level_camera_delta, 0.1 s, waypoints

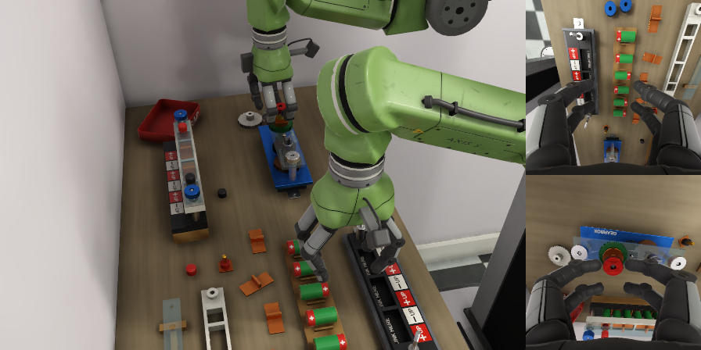R 0 577 837, 1 100 -1, 31 -1 -95, 29, tips 19 -22 131, 18 22 131, -18 22 130, -18 -22 130. L 91 533 441, 1 100 0, -98 1 -18, 56, tips 18 36 147, 18 -36 147, -18 -36 147, -18 36 147. Base. Camera 683, -2 66 75, 100 3 0

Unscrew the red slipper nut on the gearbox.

R500500512501581500501t500499500i500500499m500500500r500500500 L500500500500500500501t500501500i500499500m500499500r500501500 B499500500
